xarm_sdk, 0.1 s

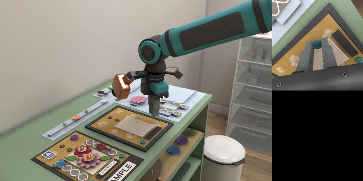R 553 -83 44, 0 0 -100, -75 66 0, 17. Camera 290 671 494, 36 -83 -42, -92 -39 -2
arm.set_servo_cartesian([553.4, -83.4, 43.7, -180.0, 0.4, -131.3])
arm.set_gripper_position(130)

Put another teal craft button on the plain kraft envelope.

arm.set_servo_cartesian([523.9, -80.8, 29.5, -180.2, 0.2, -131.3])
arm.set_gripper_position(87)
